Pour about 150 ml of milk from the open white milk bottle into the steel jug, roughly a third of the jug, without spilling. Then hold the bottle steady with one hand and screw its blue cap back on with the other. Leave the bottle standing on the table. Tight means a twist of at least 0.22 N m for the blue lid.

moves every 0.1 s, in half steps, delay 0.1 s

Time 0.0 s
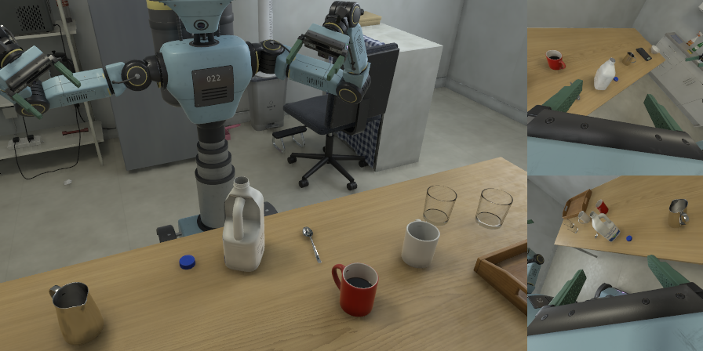C533 R372600488573562473441537428110e317623550 L524594519449547429414478547110e571633591

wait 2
R500500500e497496506
Re495492510
hold
R498500500e495492510 Le500502500
Re495492510
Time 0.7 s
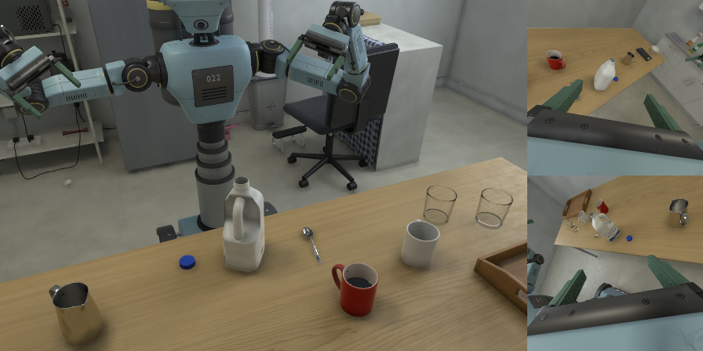C533 R372600488573562473442537428110e317622551 L524594520449547428414478547110e571633591

hold
R500500500e495496508
Re495492508
R504500498498500498500
R513496493491500493500
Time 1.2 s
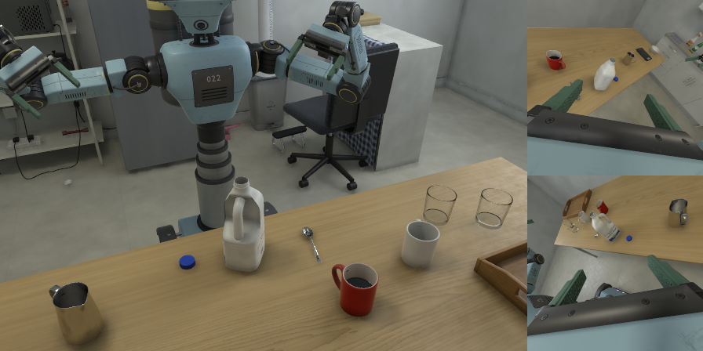C533 R372600488574562473442537428110e316620553 L524594520449547429414478547110e571633591

R525494488485498487500
R536492483478494480500
R546490478470492473500
R559488475463490466500e497532514
R567486476460490460500e499532512
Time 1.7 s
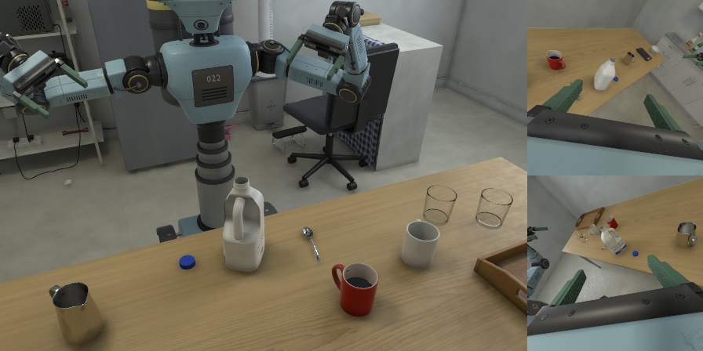C533 R380598484583545466450532420110e315625554 L524594520449547428414478547110e571633591

R573486477458488458500e501532506
R576488481456488460500
R580492487458490460500
R583496492461494464500
R581504498468500473500
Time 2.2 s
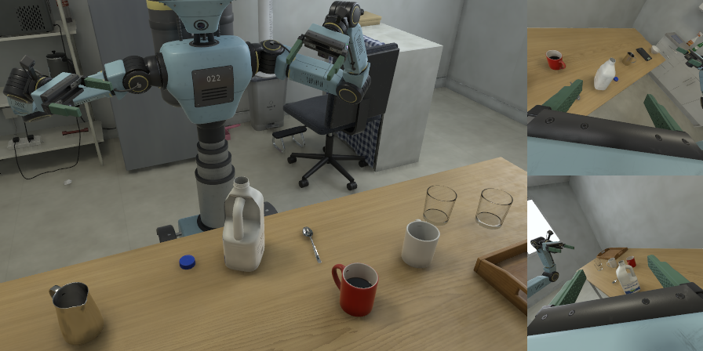C533 R400595478594498467467512406110e316632555 L524594519449547428414478547110e571633591

R580510502474504479500
R584512506478508482500
R595520513483512488500
R603528518488518495500
R594528521496520500500
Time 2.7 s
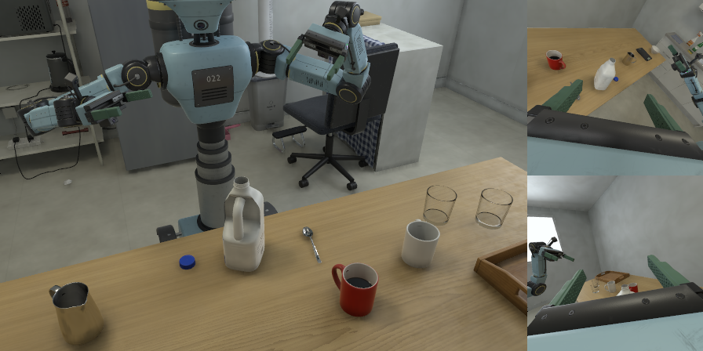C533 R423599478589473465462496407110e323639546 L524594519449547428414478547110e571633591

R579528519500520504500e524476458
R571530517501520506500e532490455
R583542518509528509500e558512437
R595552519513536511500e592540422
R597562517519540514500e632562418
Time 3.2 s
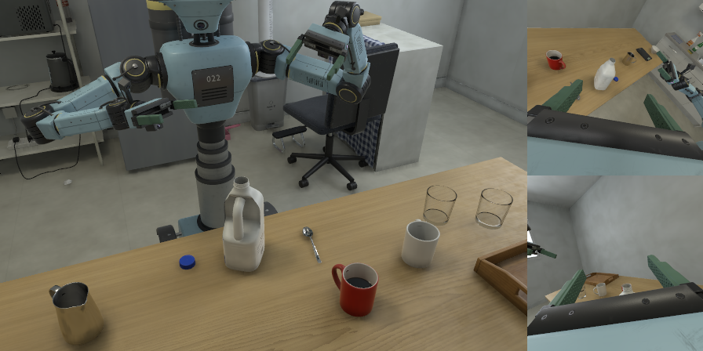C533 R446608482580476445443495418110e333639532 L524594519449547428414478547110e571633591

R591568513523544516500
R587578510529550517500
R582582506531552515500
R572588501533552513500
R561592496535552511500
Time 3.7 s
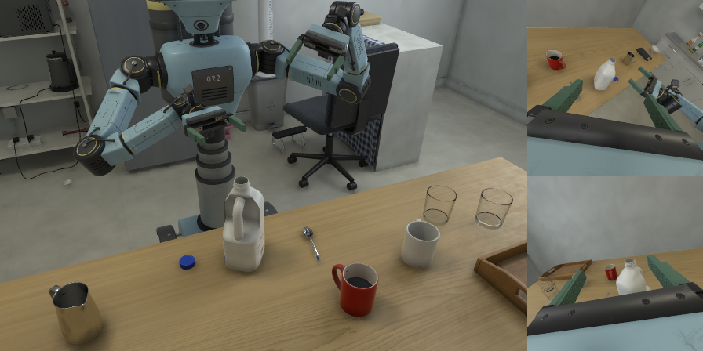C533 R472629486552502414414499448110e378656515 L524594519449547428414478547110e571633591

R549596487535554509500
R538598478534554505500
R525600470530550503500
R516598463528548501500
R507582465524542498500
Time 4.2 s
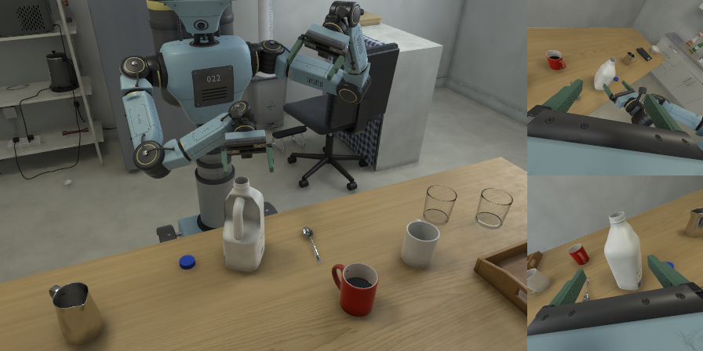C533 R485655481504532405400500496110e414664522 L524594520449547428414478547110e571633591

R503568470518532498500
R500550476514522499500
R502532484510514499500
R501514492504508498500
R500504496
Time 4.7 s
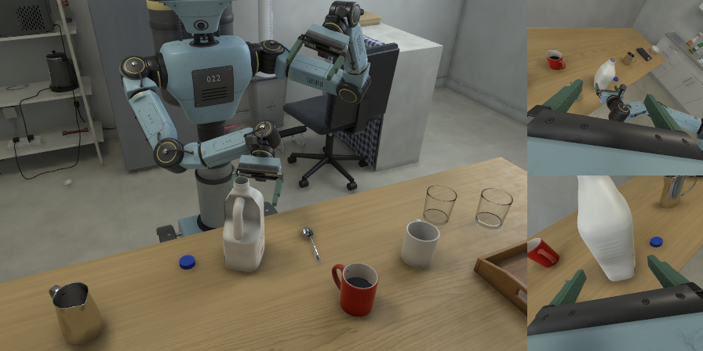C533 R486671474478547414403500524110e426664529 L524594519449547428414478547110e571633591

hold
hold
R497506486500498500500
R493514469
R488520455500498500500
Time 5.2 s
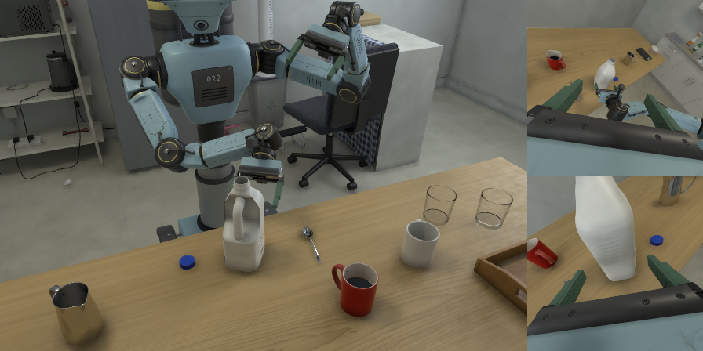C533 R486672472478547414403500525110e426664529 L524594520449547428414478547110e571634591

R487524447500496500500
R487526443
R487524443500496500500
R490520455
R493514467
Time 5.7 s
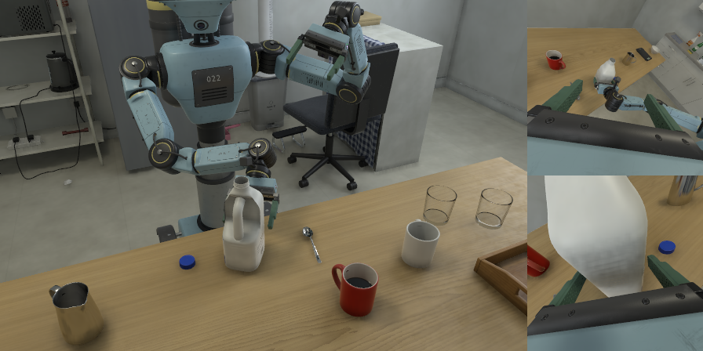C533 R482678458480547414403500523110e422663526 L524594519449547428414478547110e571634591

R496508484
R498502496
hold
R500500500500498500460
R500500500500500500460
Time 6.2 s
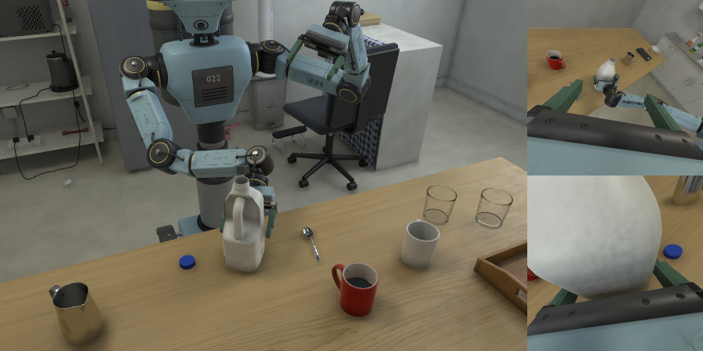C533 R481680453481547414402500522110e421663525 L524594519449547428414478547110e571633591

R500500500500500500460
R502500500500500500460
R502500500500500500490
R502500500500500500490
R502496500500498500490
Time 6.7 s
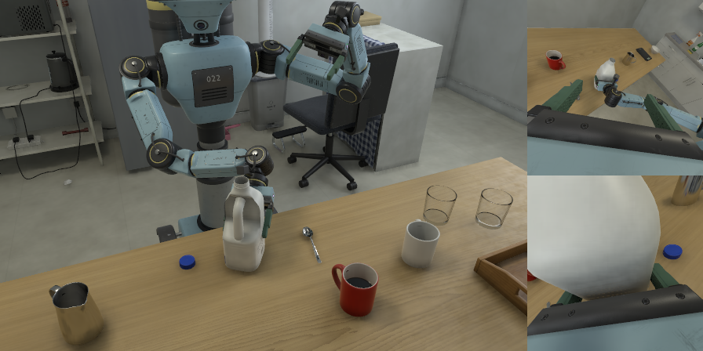C533 R481680453480547414402500522092e421663525 L524594520449547428414478547110e571633591

R502482500
R502466500
R502452500
R502448502
R501462506
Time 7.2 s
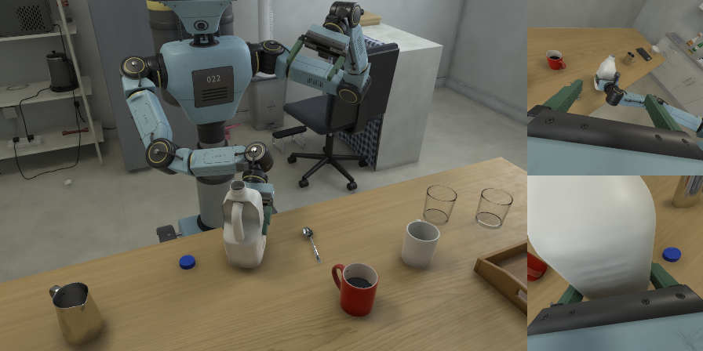C533 R481678453481549415402500521092e421661524 L524594519449547429414477547110e571633591

hold
R500484502
hold
hold
R502490502494500501500
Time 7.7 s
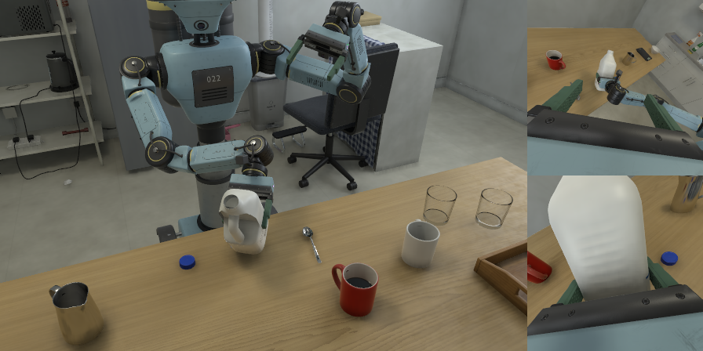C533 R481673453481548415402500521091e421660523 L524594519449547429414478547110e571633591

hold
hold
hold
hold
hold
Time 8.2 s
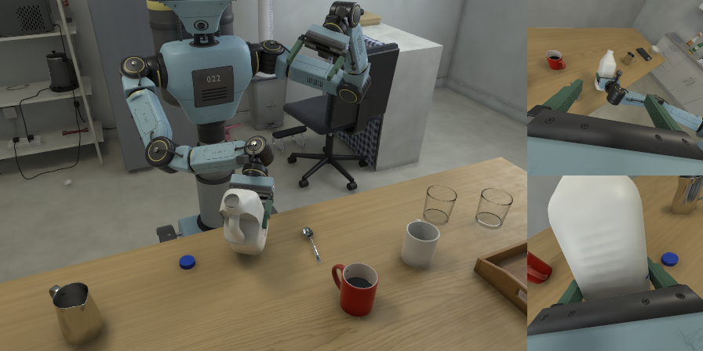C533 R481673453481547414402500521091e421660523 L524594519449547429414478547110e571633591

R500488504
hold
hold
hold
R501490506494500501500
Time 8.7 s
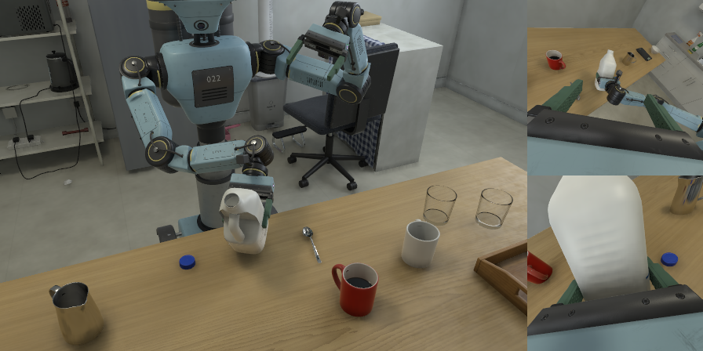C533 R481672453481547414402500521091e421660523 L524594519449547429414478547110e571633591

R501492510488500501500
R502494516484500502500
R502496518480502504500
R504496522476500504500
R506498525474500504500
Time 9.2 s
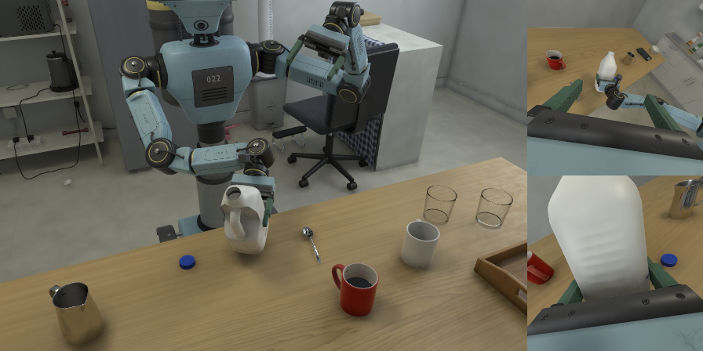C533 R481673456480538410402500522091e421662524 L524594519449547429414478547110e571633591

R506500525471500505500
R506500527469500507500
R504504526469500507500
R504502522471500505500
R504502520473500506500
